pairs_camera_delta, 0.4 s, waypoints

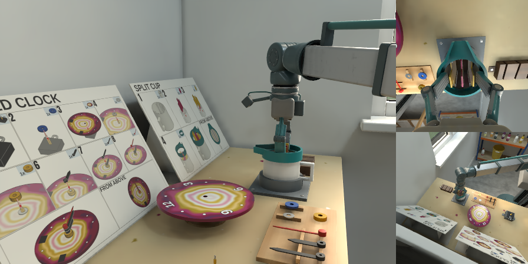R 212 46 815, 1 98 20, 40 -19 90, 71. Camera 312, -1 -98 -20

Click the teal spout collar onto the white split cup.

position x=+0 y=+8 z=+2 grip=-1
